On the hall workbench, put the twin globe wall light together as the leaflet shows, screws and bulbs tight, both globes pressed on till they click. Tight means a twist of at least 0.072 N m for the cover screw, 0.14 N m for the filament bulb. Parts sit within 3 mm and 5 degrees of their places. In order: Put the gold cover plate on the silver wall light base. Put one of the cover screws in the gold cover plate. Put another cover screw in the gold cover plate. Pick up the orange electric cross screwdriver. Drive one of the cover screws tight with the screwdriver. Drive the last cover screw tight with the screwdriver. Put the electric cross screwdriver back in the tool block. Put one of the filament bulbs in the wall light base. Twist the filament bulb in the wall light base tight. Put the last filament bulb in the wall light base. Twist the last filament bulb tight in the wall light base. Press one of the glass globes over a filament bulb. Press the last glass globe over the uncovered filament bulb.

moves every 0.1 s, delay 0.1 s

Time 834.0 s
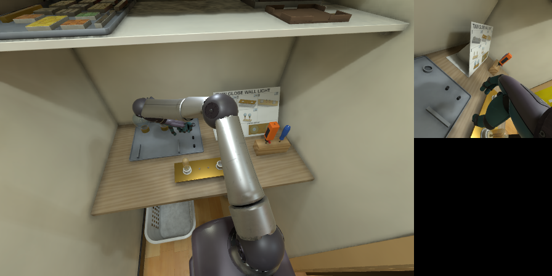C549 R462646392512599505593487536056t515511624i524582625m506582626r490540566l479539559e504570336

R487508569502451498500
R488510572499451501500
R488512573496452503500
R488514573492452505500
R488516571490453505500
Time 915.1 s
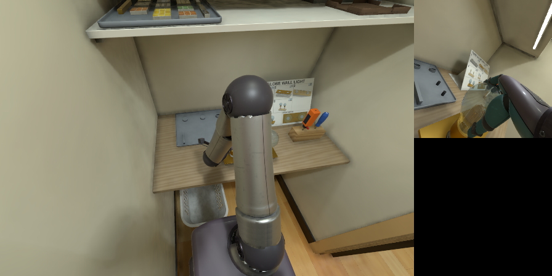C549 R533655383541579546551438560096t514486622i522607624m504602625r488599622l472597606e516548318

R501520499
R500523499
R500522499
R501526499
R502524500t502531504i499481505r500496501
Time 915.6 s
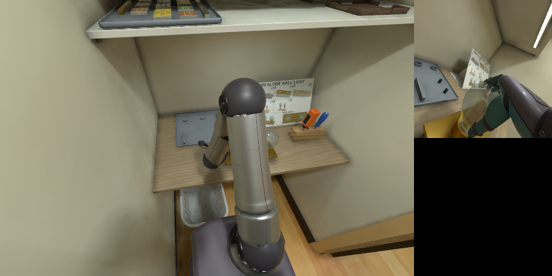C549 R533660384541578547551438559096t513487622i522609623m504603625r488600622l472597606e515552324

R502523500
hold
Rm500488501r500495501
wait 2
R503514500
R503507500
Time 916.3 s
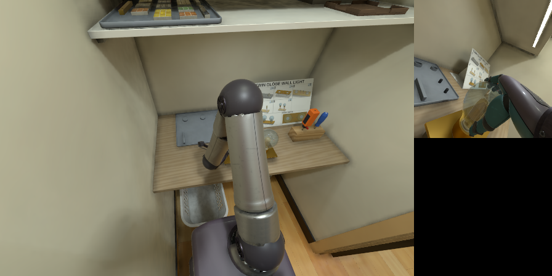C549 R533661385541578548552437558096t512490623i522614620m503606624r487603621l472597606e514554326

R503501500
R502497500498500500500
R502496500
hold
Ri499482505m501492501
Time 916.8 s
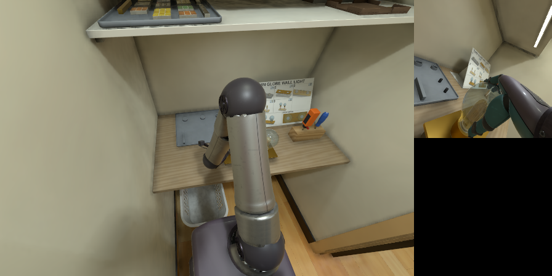C549 R533659384541579546552438559096t514487622i522610623m503603625r487600622l472597606e515552322

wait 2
R500499499t500516504i499492503m500496501r500499500
Rt499500500i500501500m499500500r500501500l500501500
Rt500498500i500503499m500502500r500502500l500502499
R499497498t500497499i500505497m500504499r500504500l500503498
R496491494t501494497i500511493m500511495r500513496l500511493
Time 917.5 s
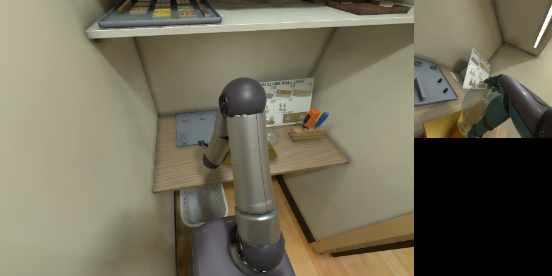C549 R533659383541579546552438559096t513483621i522611622m503604625r487601622l472598605e515551322

R492483489t501487492i499514489m500517491r501515493l500516489
R486472482t503489492i499508494
R483463477t500495496i499502498r500510494l499510492
R483461477t500500499
R487464479t499502500
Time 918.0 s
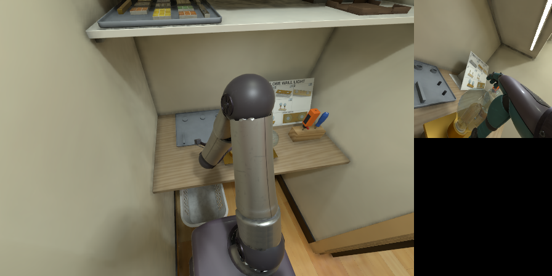C549 R528650378541579546552438559096t515471614i521622614m503621616r487619614l472616593e515546314

R497465482t500501500l500501499
R507464483r500501499
R520456483
R530448481
R535446481
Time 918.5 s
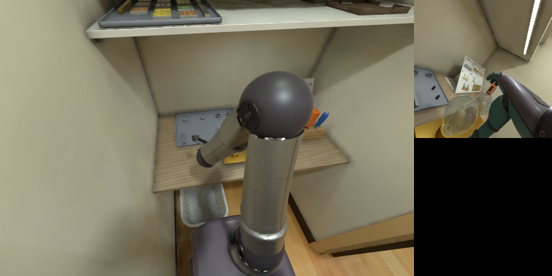C549 R529636371541579546552439560096t515473614i521621614m503621616r487622612l471618591e520536296

R535449482
R529459486
R521469490501500501500
R513481494
hold
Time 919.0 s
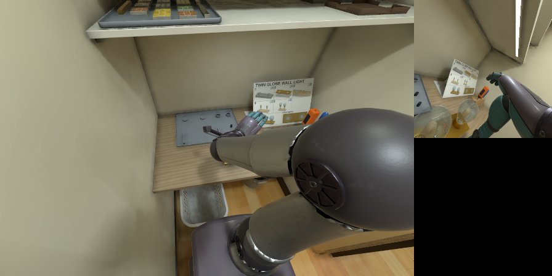C549 R540618366540579546552439559096t515473614i521621614m503621616r487622612l471618591e528530269

R503497498500500500500
hold
hold
hold
hold
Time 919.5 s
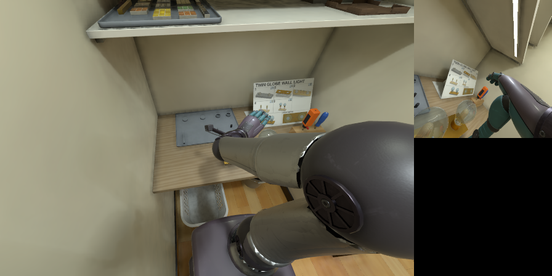C549 R541617366540579547552439559096t515473614i521621614m503621616r487622612l471618591e529530265

hold
hold
hold
hold
hold
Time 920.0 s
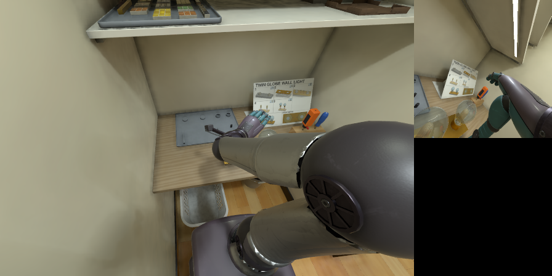C549 R541617366540579547552439559096t515473614i521621614m503621616r487622612l471618591e529530265

done
